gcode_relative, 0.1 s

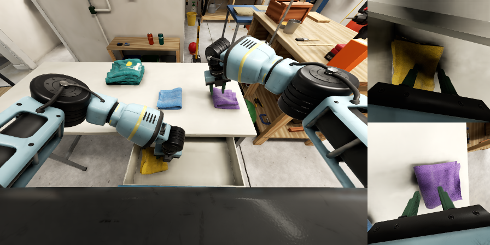R 674 -171 883, 8 -22 -97, -1 -97 22, 45. L 388 98 720, 2 31 -95, 1 -95 -31, 48. Base. Head 0 55. Camera 185 0 1304, 57 0 -82, 0 -100 0

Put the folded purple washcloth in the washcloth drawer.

T2 G91 G1 X0.4 Y-2.1 Z0.2 A-1.0 B0.0 C0.0 S52.0
